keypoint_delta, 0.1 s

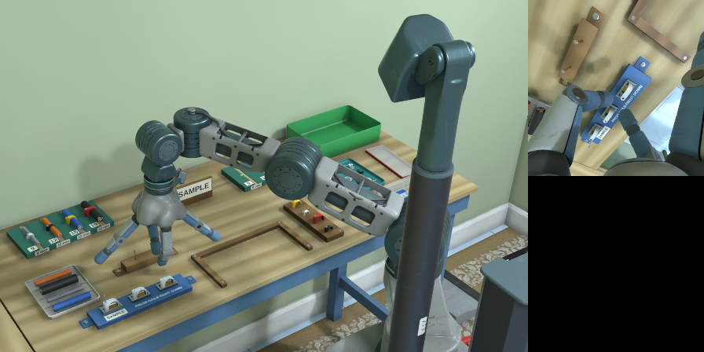R -191 1001 1319, -4 100 -2, 40 0 -92, 18, tips 0 -19 158, 124 0 138, 0 18 158, -124 0 139. Base. Camera 1091, 1 52 85, 100 -3 0

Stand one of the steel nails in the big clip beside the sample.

R485498514513500505492500499t500499500i500500500m500500500r500500500 B500500500
